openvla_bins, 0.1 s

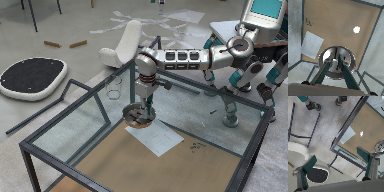R 62 -434 1516, -2 80 61, 21 60 -77, 144. L 11 72 1310, -2 79 61, -53 51 -68, 18. Camera 1306, 2 -79 -61

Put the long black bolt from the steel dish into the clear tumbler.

128 128 128 128 128 128 255 128 129 128 128 128 128 33
